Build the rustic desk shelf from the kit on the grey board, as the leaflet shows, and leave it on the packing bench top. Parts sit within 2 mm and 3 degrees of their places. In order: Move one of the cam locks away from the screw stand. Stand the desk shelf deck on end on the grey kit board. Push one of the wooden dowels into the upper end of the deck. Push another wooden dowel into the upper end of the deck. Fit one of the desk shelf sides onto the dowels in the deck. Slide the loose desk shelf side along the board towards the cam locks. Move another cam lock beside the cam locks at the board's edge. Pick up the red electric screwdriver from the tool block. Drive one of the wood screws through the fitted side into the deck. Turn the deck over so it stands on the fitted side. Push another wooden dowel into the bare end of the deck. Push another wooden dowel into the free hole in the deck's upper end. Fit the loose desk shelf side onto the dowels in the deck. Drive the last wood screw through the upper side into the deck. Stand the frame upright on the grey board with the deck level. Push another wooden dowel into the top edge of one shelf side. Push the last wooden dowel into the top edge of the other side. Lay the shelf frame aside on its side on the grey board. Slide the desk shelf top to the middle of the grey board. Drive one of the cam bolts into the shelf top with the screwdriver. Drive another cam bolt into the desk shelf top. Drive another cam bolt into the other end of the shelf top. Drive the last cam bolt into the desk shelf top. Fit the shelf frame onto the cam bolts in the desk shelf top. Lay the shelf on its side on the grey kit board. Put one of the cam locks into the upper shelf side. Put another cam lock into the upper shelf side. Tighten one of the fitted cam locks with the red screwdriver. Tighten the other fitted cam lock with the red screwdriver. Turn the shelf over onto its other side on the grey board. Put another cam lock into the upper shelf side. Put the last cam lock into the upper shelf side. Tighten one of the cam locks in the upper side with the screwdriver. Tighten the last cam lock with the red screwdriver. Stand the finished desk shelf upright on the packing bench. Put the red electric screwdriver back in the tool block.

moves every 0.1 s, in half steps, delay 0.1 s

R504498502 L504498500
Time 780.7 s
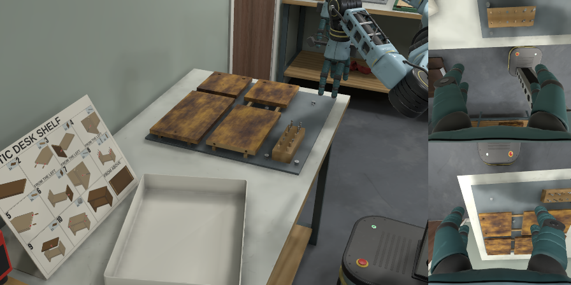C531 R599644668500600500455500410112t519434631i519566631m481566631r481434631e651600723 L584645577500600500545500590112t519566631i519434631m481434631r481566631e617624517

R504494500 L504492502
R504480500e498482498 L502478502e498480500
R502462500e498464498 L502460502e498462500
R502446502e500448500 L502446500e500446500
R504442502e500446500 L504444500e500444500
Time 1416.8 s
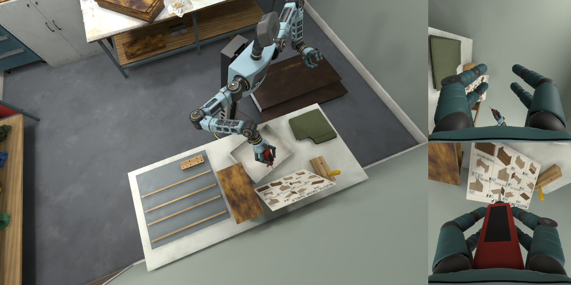C570 R569729307554567449568500573035t519473629i519524629m481525630r481476630e476719362 L679753496551498414514402510040t518528631i519472631m481471631r481528631e621685558

Ri502455470m502456474r502544472 B513512558
Ri502455470m502456474r502544472 B515514568
Ri502455470m502456474r502544472 B516516574
Ri502455470m502456474r502544472 B516516576
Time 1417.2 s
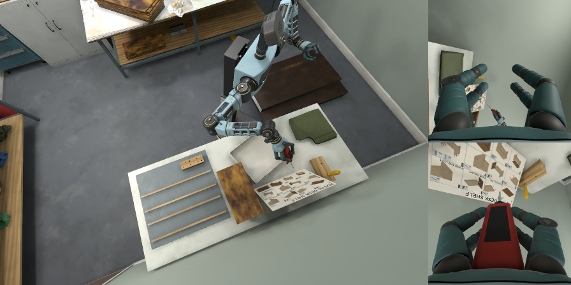C570 R604729314562567459555500583035t519473629i519524629m481525630r481476630e504719351 L680753519565498424512402513040t518528631i519472631m481471631r481528631e611685571

Ri502455470m502456474r502544472 B515515573
Ri502455470m502456474r502544472 B514514567
Ri502455470m502456474r502544472 B513512558
Ri502455470m502456474r502544472 B510509546
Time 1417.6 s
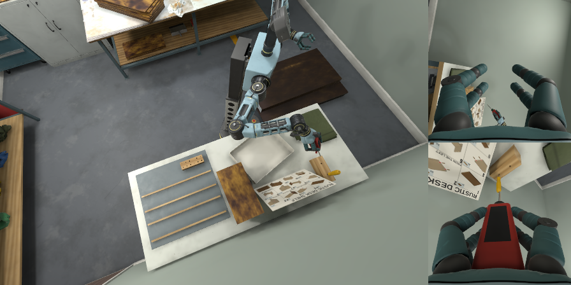C570 R641730330569567472537500593035t519473629i519524629m481525630r481476630e535719346 L676753546579498438510402515040t518528631i519472631m481471631r481528631e598685582

Ri502455470m502456474r502544472 B507506530
Ri502455470m502456474r502544472 B503503514
Ri502455470m502456474r502544472
Ri502455470m502456474r502544472
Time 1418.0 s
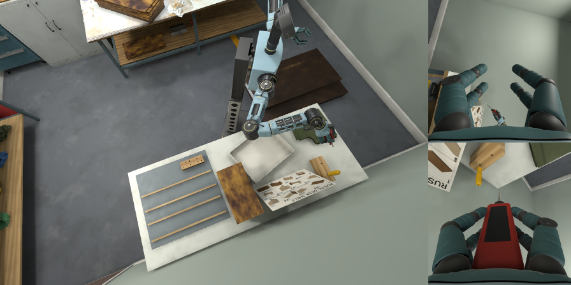C570 R655729338571567477530500595035t519473629i519524629m481525630r481476630e544719346 L673753556583498444509402516040t518528631i519472631m481471631r481528631e593685585

Ri502455470m502456474r502544472
Ri502455470m502456474r502544472
Ri502455470m502456474r502544472
Ri502455470m502456474r502544472
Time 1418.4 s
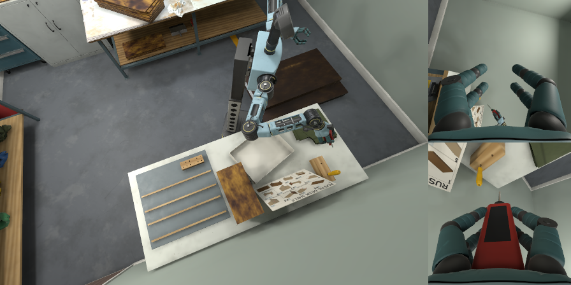C570 R654729338571567478530500595035t519473629i519524629m481525630r481476630e544719346 L672753555583498444509402515040t518528631i519472631m481471631r481528631e594685585

Ri502455470m502456474r502544472
Ri502455470m502456474r502544472
Ri502455470m502456474r502544472
Ri502455470m502456474r502544472
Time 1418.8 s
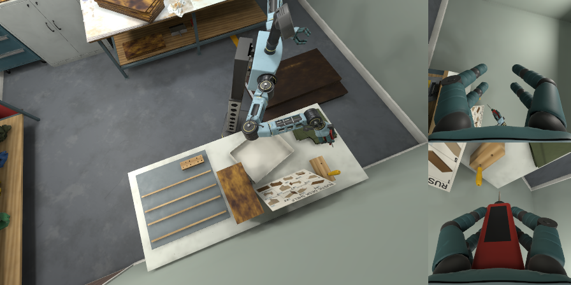C570 R654729338571567478530500595035t519473629i519524629m481525630r481476630e544719346 L672753555583498444509402516040t518528631i519472631m481471631r481528631e594685585

Ri502455470m502456474r502544472
Ri502455470m502456474r502544472
R500498500501504501500i502455470m502456474r502544472
R508502497506510506500i502455470m502456474r502544472
R518508493510520510500i502455470m502456474r502544472
R530512490514530514500i502455470m502456474r502544472
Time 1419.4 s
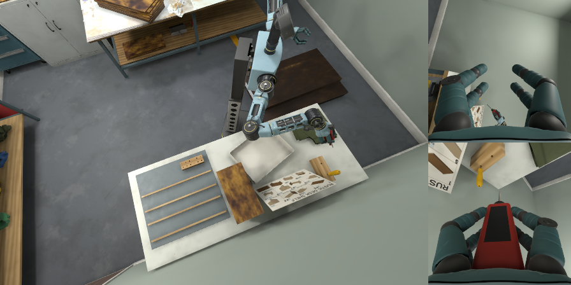C570 R656730337568569476535498594035t519473629i519524629m481525630r481476630e547718345 L672753555583498444508402516040t518528631i519472631m481471631r481528631e594685585

R537514488517536517500i502455470m502456474r502544472
R538516487519538518500i502455470m502456474r502544472
R538516487519540518500t499531487i502455470m502456474r502544472
R538516487519540518500i502455470m502456474r502544472
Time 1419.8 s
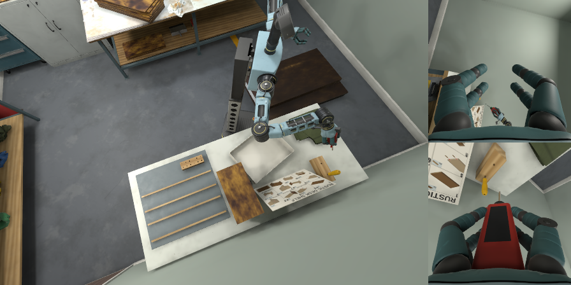C570 R662734334554579471555493584035t518473629i519524629m481525630r481476630e560715341 L673753555583498444509402515040t518528631i519472631m481471631r481528631e594685585

R537514485519540518500i502455470m502456474r502544472
R538516487519540518500i502455470m502456474r502544472
R537516485519540518500i502455470m502456474r502544472
R539516485519540518500i502455470m502456474r502544472
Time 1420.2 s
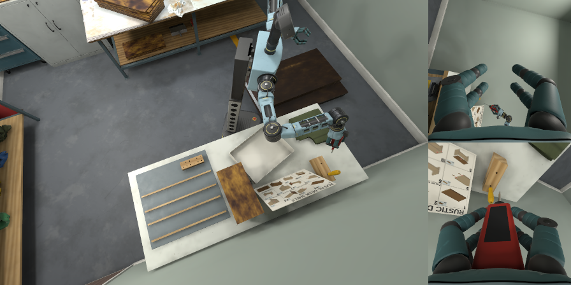C570 R668737332538587470573491567035t518473629i519524629m481525630r481476630e575713341 L672753555583498444509402515040t518528631i519472631m481471631r481528631e594685585

R539516485519538518500t501531487i502455470m502456474r502544472
R539516485519538518500i502455470m502456474r502544472
R538516484519540518500i502455470m502456474r502544472
R538516484519540518500i502455470m502456474r502544473
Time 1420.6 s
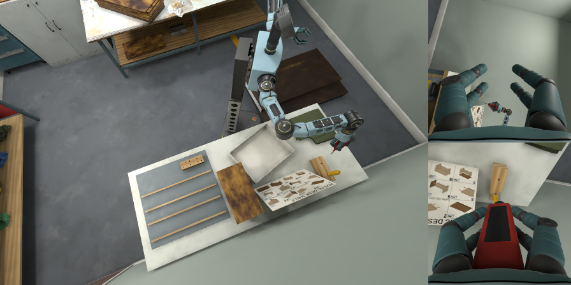C570 R675741329521594474588494548035t519473629i519524629m481525630r481476630e590712344 L673753555583498444509402516040t518528631i519472631m481471631r481528631e593685585

R538526481517538517500i502455470m502456474r502544473e584486537
R541546472517536517500i502455470m502456474r502544472
R539572465514532514500i502455470m502456474r502544472
R530598460509522508500i502455470m502456474r502544473
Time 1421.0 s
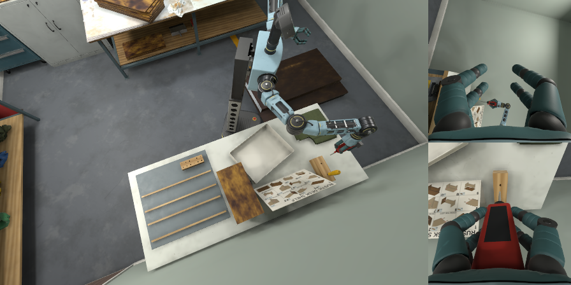C570 R682748325506598482596499527035t519473629i519524629m481525630r481476630e606710351 L672753555583498444509402516040t518528631i519472631m481471631r481528631e594685585

R521614461i502455470m502456474r502544473
R509616467i502455470m502456474r502544473
R502606477i502455470m502456474r502544472
R500586489i502455470m502456474r502544472
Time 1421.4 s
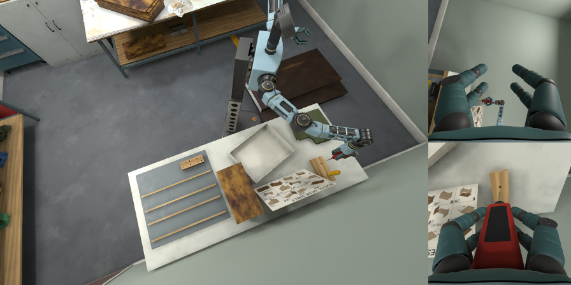C570 R685768319503599483598501522035t519473629i519524629m481525630r481476630e611718354 L673753555583498444509402515040t518528631i519472631m481471631r481528631e594685585

R499562496i502455470m502456474r502544472
Ri502455470m502456474r502544473
Ri502455470m502456474r502544473
Ri502455470m502456474r502544472
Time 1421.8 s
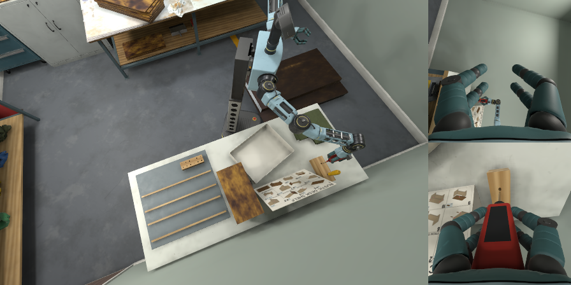C570 R685776318503598482597501522035t519473629i519524629m481525630r481476630e611721355 L673753555583498444509402515040t518528631i519472631m481471631r481528631e594685585

Ri502455470m502456474r502544472
Ri502455470m502456474r502544472
R497498503i502455470m502456474r502544473
Ri502455470m502456474r502544473
Ri502455470m502456474r502544472
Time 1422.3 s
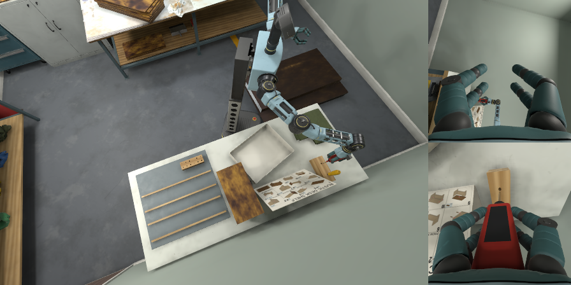C570 R685776318503598482597501522035t519473629i519524629m481525630r481476630e611721354 L673753555583498444509402516040t518528631i519472631m481471631r481528631e594685585

Ri502455470m502456474r502544472
Ri502455470m502456474r502544472
Ri502455470m502456474r502544473
R500496503i502455470m502456474r502544473
Ri502455470m502456474r502544472
Ri502455470m502456474r502544472
R499496501i502455470m502456474r502544472
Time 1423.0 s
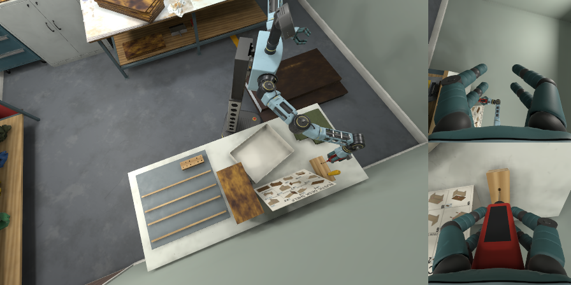C570 R686776319503598482597501523035t519473629i519524629m481525630r481476630e612721355 L673753555583498444509402516040t518528631i519472631m481471631r481528631e594685585

Ri502455470m502456474r502544473
Ri502455470m502456474r502544473
Ri502455470m502456474r502544472
R496500501i502455470m502456474r502544472
R496506501501500501500i502455470m502456474r502544472
R494512500i502455470m502456474r502544473
R496516501i502455470m502456474r502544473
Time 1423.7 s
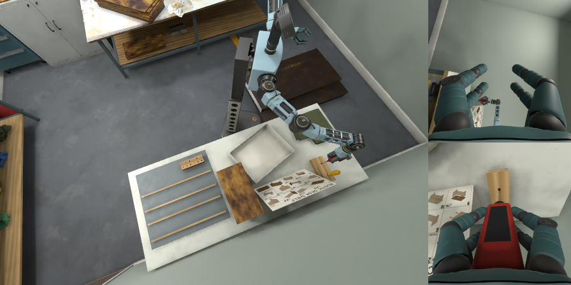C570 R686777319503598483597501522035t519473629i519524629m481525630r481476630e612722355 L672753555583498444509402516040t518528631i519472631m481471631r481528631e594685585

R497516500i502455470m502456474r502544472
R499514501i502455470m502456474r502544472
R497512500i502455470m502456474r502544472
R497512503i502455470m502456474r502544473
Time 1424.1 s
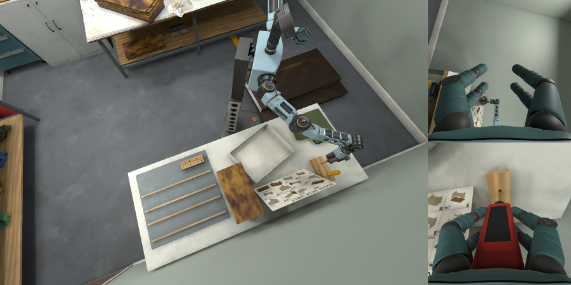C570 R686780318503599483597501522035t519473629i519524629m481525630r481476630e613723356 L672753555583498444509402516040t518528631i519472631m481471631r481528631e594685585

R496510501i502455470m502456474r502544473
Ri502455470m502456474r502544472
Ri502455470m502456474r502544472
Ri502455470m502456474r502544472
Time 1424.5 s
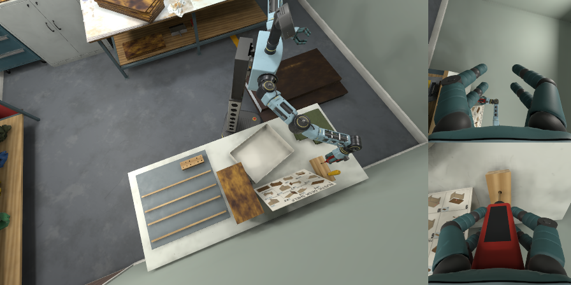C570 R685782318503599483597501522035t519473629i519524629m481525630r481476630e613724356 L672753555583498444509402516040t518528631i519472631m481471631r481528631e594685585

Ri502455470m502456474r502544473
Ri502455470m502456474r502544473
R497514503i502455470m502456474r502544472
R497540503i502455470m503456474r502544472
R497564503500500497500i502455470m503456474r502544472
R497572500i502455470m503456474r502544473
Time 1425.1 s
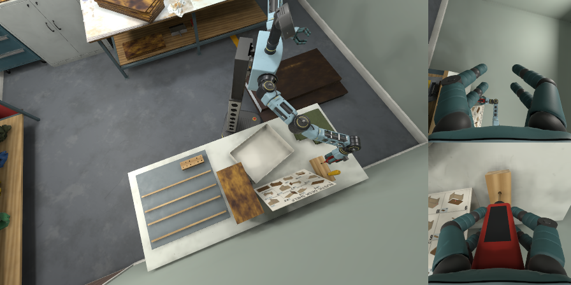C570 R686786319503599483597501523035t519473629i519524629m481525630r481476630e613726356 L672753555583498444509402516040t518528631i519472631m481471631r481528631e594685585

R497556500i502455470m503456474r502544473
R497530500i502455470m503456474r502544472
Ri502455470m503456474r502544472
Ri502455470m503456474r502544472
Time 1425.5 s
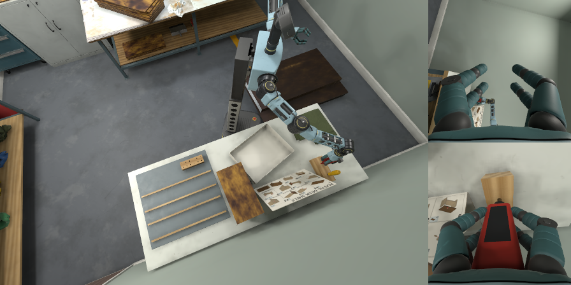C570 R686796318504599483597500523035t519473629i519524629m481525630r481476630e614729358 L673753555583498444509402515040t518528631i519472631m481471631r481528631e594685585

Ri502455470m503456474r502544472
R499498501t499528488i502458474m502459477r502541476
R499500501t500514496i501479492m501480493r501521492
Rt500499500i500501500m500501500r500499500
R497502500t501498500i500503500m500502500r500498500
R497502500t500496500i500504500m500504500r500496500
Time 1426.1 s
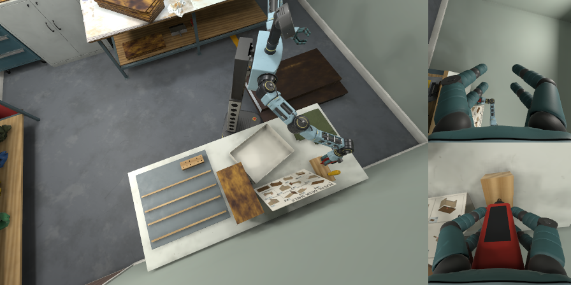C570 R686796319504598483597500523038t519471629i519526630m481527630r481474630e614729358 L672753555583498444508402516040t518528631i519472631m481471631r481528631e594685585

Rt500490501i500512500m500512500r500488500
Rt500488501i500511501m500513500r500486500
R497486500t500494501m500513500r500486500
R497462500t500499501i500504501m500509500r500490500e494476489
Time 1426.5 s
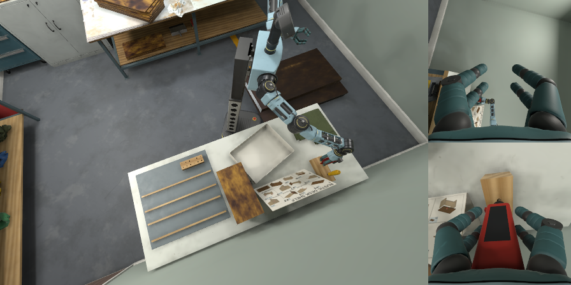C570 R686795319504598483597500523059t519460630i519536630m481538630r481462630e614729358 L672753555583498444508402516040t518528631i519472631m481471631r481528631e594685585

R497430500r500494501
R497402500m500499501r500501501
R493388504m500496500r500505500
R492384511r500505500
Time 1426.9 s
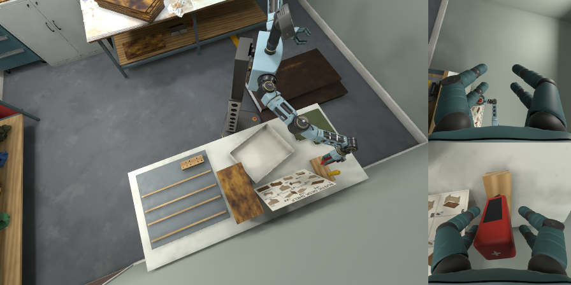C570 R686784319504598483597500523061t519461631i519539631m481543631r481456631e611723355 L672753555583498444509402516040t518528631i519472631m481471631r481528631e593685585

R486390529m500497500
R480400550
R473412563
R469422567
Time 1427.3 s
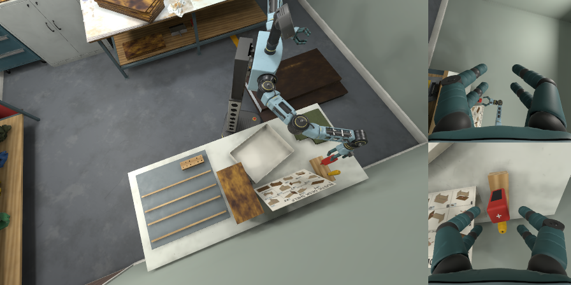C570 R684766324504598483597500523061t519461631i519539631m481539631r481460631e606717351 L673753555583498444509402516040t518528631i519472631m481471631r481528631e593685585

R473434560
R478448548
R486466534
hold
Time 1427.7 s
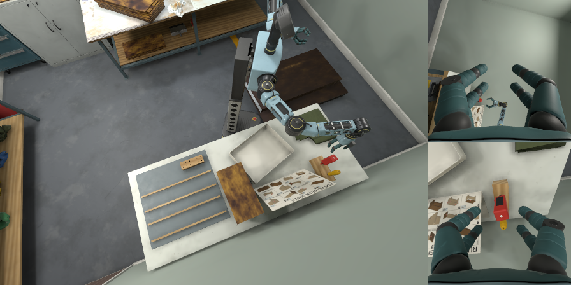C570 R680755334505598482597500523061t519461631i519539631m481539631r481460631e602714349 L672753555583498444508402516040t518528631i519472631m481471631r481528631e593685585

hold
hold
hold
hold
hold
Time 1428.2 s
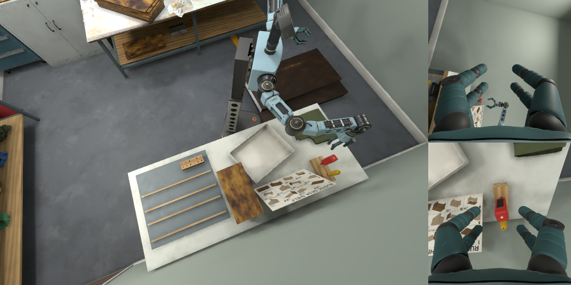C570 R679754335504598483597500522061t519461631i519539631m481539631r481460631e602714349 L672753555583498444509402516040t518528631i519472631m481471631r481528631e593685585

R499500499
hold
hold
hold
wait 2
